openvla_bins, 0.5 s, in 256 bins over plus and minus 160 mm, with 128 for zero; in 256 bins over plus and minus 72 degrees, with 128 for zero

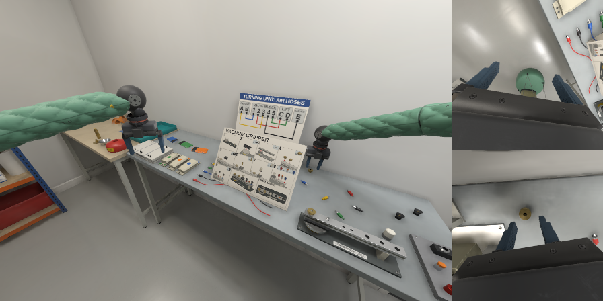R 510 94 887, 0 87 49, 92 19 -33, 46. L -327 0 627, 0 87 50, 99 -8 14, 110. Base. Camera 573, 0 -87 -50

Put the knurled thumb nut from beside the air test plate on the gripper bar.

130 128 135 128 127 128 108 128 128 127 128 128 128 255 128 128 128
